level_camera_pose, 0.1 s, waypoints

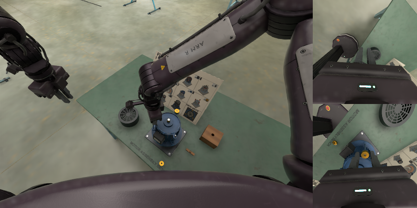R -14 521 274, 0 100 0, -28 0 96, 33. L -359 398 302, 0 100 0, 17 0 99, 12. Base. Camera 1480, 0 82 57, 100 0 0
R496630319500600500472500596033 L410599326500600500517500599012 B500500500

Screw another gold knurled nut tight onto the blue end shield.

R497630319501600499418501557033 L410599326501600500516499599012
